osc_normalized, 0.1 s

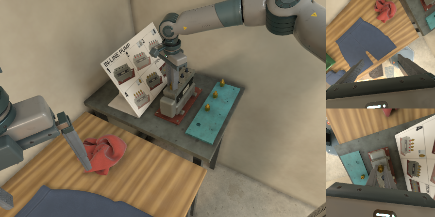R 749 -30 167, 0 0 -100, 100 8 0, 21. L 411 437 394, 0 0 -100, 0 -100 0, 128. Base. Camera 150 325 752, 62 -31 -72, -50 -87 -5

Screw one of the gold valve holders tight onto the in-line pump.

[0.000, 0.000, 0.000, 0.000, 0.000, -0.023, 0.99, 0.000, 0.000, 0.000, 0.000, 0.000, 0.000, -1.00, 0.000, 0.000, 0.000]
